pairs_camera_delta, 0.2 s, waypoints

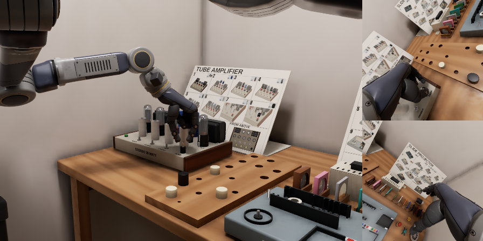R 402 -94 476, 0 98 22, 69 -15 71, 96, tips 15 -12 123, 21 106 124, 4 106 125, -13 107 122, -28 104 102. L 6 46 915, 0 98 22, -97 5 -23, 6, tips 15 -32 124, 16 -62 125, 7 -44 74, -10 -41 66, -21 -40 59. Base. Camera 342, 0 -98 -22

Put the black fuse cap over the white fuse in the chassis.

R: position x=+0 y=+0 z=+0 rotation rx=+0.1 ry=+0.0 rz=+0.1 | L: position x=+0 y=+0 z=+0 grip=+5 thumb thumb_x=+0 thumb_y=+5 thumb_z=+2 index index_x=+0 index_y=-7 index_z=+2 middle middle_x=-1 middle_y=+0 middle_z=+5 ring ring_x=+0 ring_y=+0 ring_z=+0 little little_x=+0 little_y=+1 little_z=+1 | base forward=+0 left=+0 turn_left=+0.0
